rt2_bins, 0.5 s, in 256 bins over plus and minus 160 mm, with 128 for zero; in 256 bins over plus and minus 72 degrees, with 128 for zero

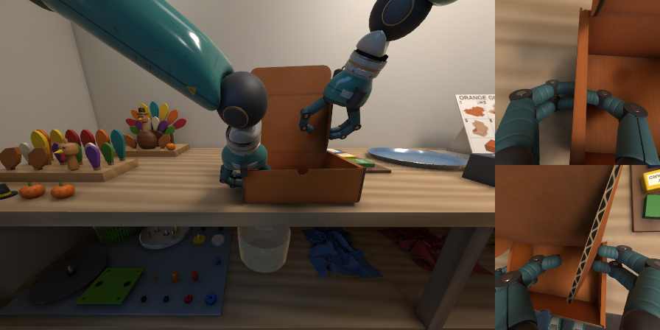R 623 -184 1032, 52 18 -83, 8 -98 -16, 44, tips 0 -30 130, 12 34 131, -12 28 131. L 588 3 916, 63 -2 -77, -1 -100 1, 4, tips 0 12 128, 12 -9 130, -12 -9 130. Base. Head 0 17. Camera 199 0 1081, 96 0 -29, 0 -100 0

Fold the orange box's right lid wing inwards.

0 152 149 121 128 123 128 174 128 128 128 128 125 128 128 131 129 128 128 128 128 128 128 255 128 128 128 128 128 128 128 128 128 128 128 128 128 128
